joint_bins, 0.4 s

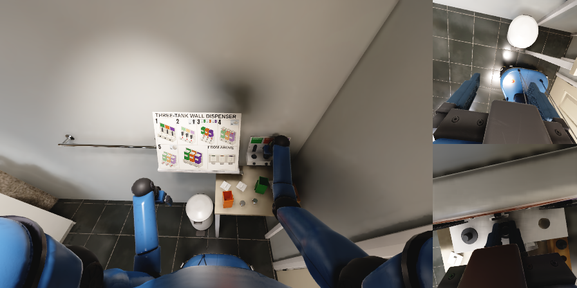R joints 9 31 72 3 -80 -9, 692 -303 196, 38 0 -93, 0 -100 0, 18. L joints 17 -8 121 2 -107 -16, 382 300 166, 10 0 -99, 0 -100 0, 94. Torso joints 800. Base. Camera 110 2 926, 68 2 -74, 3 -100 0

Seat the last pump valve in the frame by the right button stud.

128 128 129 128 127 128 82 128 128 128 128 128 128 255 128 128 128 128
